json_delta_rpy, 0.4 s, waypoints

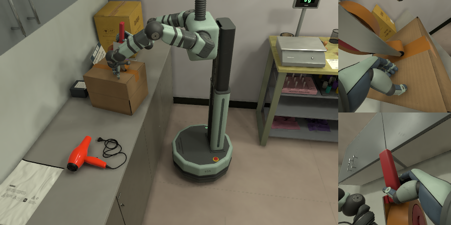R 529 47 1260, 45 89 -1, 62 -30 73, 10, tips 25 29 102, 16 56 106, 3 48 104, -11 48 99. L 574 115 1066, 0 0 -100, -14 99 0, 41, tips 12 -13 104, 18 -66 105, 4 -66 105, -10 -66 102. Base. Camera 350 1501 1895, -4 -76 -64, -99 9 -4

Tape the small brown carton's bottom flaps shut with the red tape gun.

{"right": {"position": {"x": -7.3, "y": -31.0, "z": 42.3}, "rotation": {"roll": 2.6, "pitch": 4.8, "yaw": 0.2}, "grip": 0.00, "thumb": {"thumb_x": -2.3, "thumb_y": 41.2, "thumb_z": -27.4}, "index": {"index_x": 0.7, "index_y": -34.2, "index_z": -17.5}, "middle": {"middle_x": 1.5, "middle_y": -14.2, "middle_z": -6.0}, "ring": {"ring_x": 1.0, "ring_y": -2.0, "ring_z": 0.0}}, "left": {"position": {"x": -2.0, "y": 2.0, "z": -9.4}, "rotation": {"roll": 0.1, "pitch": 0.7, "yaw": 0.2}, "grip": 0.56, "thumb": {"thumb_x": 0.7, "thumb_y": 3.9, "thumb_z": 0.4}, "index": {"index_x": -1.0, "index_y": -1.0, "index_z": 1.0}, "middle": {"middle_x": -1.0, "middle_y": -1.2, "middle_z": 1.0}, "ring": {"ring_x": 0.0, "ring_y": -0.4, "ring_z": 0.0}}, "base": {"forward": 0.0, "left": 0.1, "turn_left": 0.0}}
